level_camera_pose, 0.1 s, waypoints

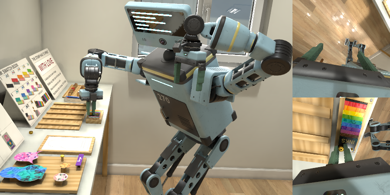R -252 525 1464, 0 100 0, 90 0 44, 16. L 166 243 1053, 0 100 0, -57 0 82, 110. Base. Camera 1378, 2 28 96, 100 -7 0
R437631616500600500590500544016 L542561513500600500443500582110 B500500500

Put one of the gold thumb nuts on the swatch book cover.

R437631616500600500585500553006
